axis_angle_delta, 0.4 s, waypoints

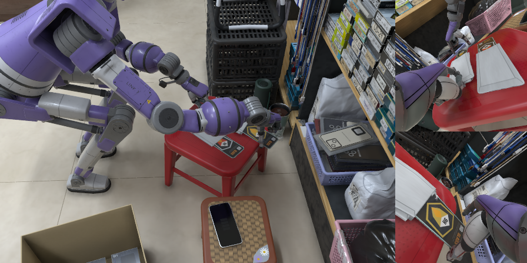R 732 -131 316, 17 -12 -98, 64 77 2, 60, tips 15 -4 125, 15 99 126, 6 43 74, -10 41 66. L 490 43 306, 16 -7 -98, -91 38 -18, 0, tips 32 -78 95, 29 -110 121, 5 -40 64, -10 -38 58. Camera 441 -1023 1265, 2 70 -71, 100 -4 -1

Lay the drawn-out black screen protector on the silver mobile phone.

right position: 0.0 0.0 -2.1; rotation: -0.38 0.15 0.91 0.1; gripper: 5.2; thumb: 0.0 0.7 0.1; index: 0.0 -0.6 0.1; middle: 0.0 0.0 -0.3; ring: 0.0 0.0 -0.3
left position: 0.0 0.0 0.0; rotation: 0.43 0.90 -0.03 0.1; thumb: 0.1 0.0 0.0; index: 0.0 0.0 -0.1; middle: 0.0 0.0 0.0; ring: 0.0 0.0 0.0
